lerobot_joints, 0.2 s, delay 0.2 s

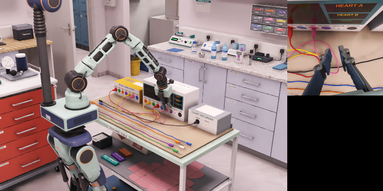R joints 17 42 -10 101 44 29 -77, 584 -182 114, 33 10 -94, 28 -96 0, 23. Torso joints 431. Base. Camera -983 -1633 1036, 64 68 -36, 73 -69 0
{"j1.pos": 16.6, "j2.pos": 42.1, "j3.pos": -10.4, "j4.pos": 100.5, "j5.pos": 44.1, "j6.pos": 28.9, "j7.pos": -77.0, "grip.pos": 16, "t1.pos": 431.2, "forward.pos": 0.0, "left.pos": 0.0, "turn_left.pos": 0.0}

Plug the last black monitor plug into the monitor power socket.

{"j1.pos": 11.8, "j2.pos": 38.0, "j3.pos": -3.0, "j4.pos": 108.6, "j5.pos": 41.6, "j6.pos": 26.2, "j7.pos": -86.0, "grip.pos": 16, "t1.pos": 430.8, "forward.pos": 0.0, "left.pos": 0.0, "turn_left.pos": 0.0}
